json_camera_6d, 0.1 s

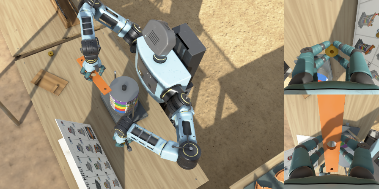R -245 -102 1351, -9 46 88, 78 -52 35, 37, tips 19 -26 130, 19 27 130, -19 27 131, -19 -26 131. L -98 241 1379, -8 46 89, -92 31 -24, 5, tips 19 11 129, 19 -11 129, -19 -11 129, -19 11 130. Base. Camera 1458, 8 -46 -88
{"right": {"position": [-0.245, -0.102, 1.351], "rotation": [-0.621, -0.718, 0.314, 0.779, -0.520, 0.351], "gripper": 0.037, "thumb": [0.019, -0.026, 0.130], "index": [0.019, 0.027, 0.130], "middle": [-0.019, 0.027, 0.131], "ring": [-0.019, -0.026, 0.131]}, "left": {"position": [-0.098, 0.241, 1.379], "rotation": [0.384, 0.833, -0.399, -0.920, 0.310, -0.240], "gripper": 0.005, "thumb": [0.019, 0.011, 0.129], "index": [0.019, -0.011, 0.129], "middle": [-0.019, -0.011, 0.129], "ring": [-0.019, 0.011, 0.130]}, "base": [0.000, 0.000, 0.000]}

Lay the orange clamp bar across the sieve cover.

{"right": {"position": [-0.157, -0.082, 1.344], "rotation": [-0.551, -0.757, 0.351, 0.831, -0.459, 0.314], "gripper": 0.023, "thumb": [0.019, -0.002, 0.121], "index": [0.019, -0.011, 0.113], "middle": [-0.019, -0.011, 0.113], "ring": [-0.019, 0.010, 0.114]}, "left": {"position": [-0.098, 0.241, 1.379], "rotation": [0.384, 0.833, -0.398, -0.920, 0.310, -0.241], "gripper": 0.000, "thumb": [0.017, 0.002, 0.125], "index": [0.022, 0.007, 0.120], "middle": [-0.016, 0.005, 0.122], "ring": [-0.016, -0.007, 0.120]}, "base": [0.000, 0.000, 0.000]}
